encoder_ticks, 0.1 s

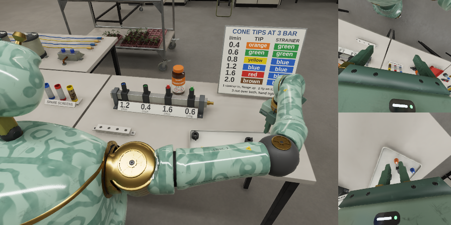R joints 120 87 -110 69 -124 110 -2, 389 -669 59, 1 0 -100, -79 -62 -1, 22. L joints 156 41 -89 111 -87 137 -153, 291 166 372, 1 0 -100, 0 100 0, 110. Torso joints 282. Base. Camera -195 -344 674, 75 6 -66, 5 -100 -4
3408,3042,800,2835,635,3296,2029,22,3824,2515,1032,3306,1054,3609,306,110,282,0,0,2048

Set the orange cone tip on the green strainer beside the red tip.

3402,3046,798,2838,642,3285,2056,22,3824,2515,1032,3306,1054,3609,307,110,282,0,0,2048
